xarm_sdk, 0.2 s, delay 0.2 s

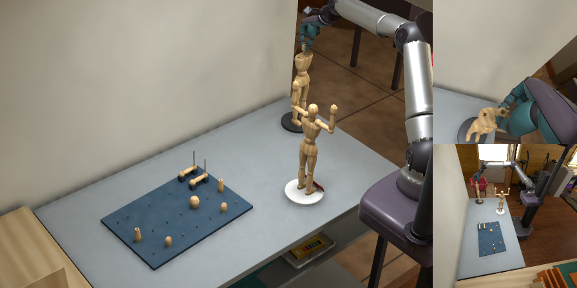R 760 -216 341, 4 16 -99, 97 -26 0, 6, tips 15 32 124, 16 59 125, 7 45 62, -10 42 56, -22 42 51. Base. Camera -703 1328 1517, 62 -49 -61, -62 -79 0
arm.set_servo_cartesian([759.8, -215.7, 341.2, -179.8, -9.6, 75.1])
arm.set_gripper_position(52)
arm.move_thumb(15.0, 31.5, 124.1)
arm.move_index(15.6, 59.4, 125.3)
arm.move_middle(6.9, 45.4, 62.3)
arm.move_ring(-10.3, 42.5, 55.8)
arm.move_little(-21.8, 41.5, 50.8)
base.move(0.0, 0.0, 0.0)

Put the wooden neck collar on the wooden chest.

arm.set_servo_cartesian([758.9, -215.1, 327.1, -179.8, -9.6, 75.1])
arm.set_gripper_position(0)
arm.move_thumb(16.8, 46.2, 119.4)
arm.move_index(17.9, 45.3, 120.3)
arm.move_middle(6.9, 44.9, 62.5)
arm.move_ring(-10.5, 42.4, 55.8)
arm.move_little(-21.2, 41.0, 51.3)
base.move(0.2, 0.0, 0.0)
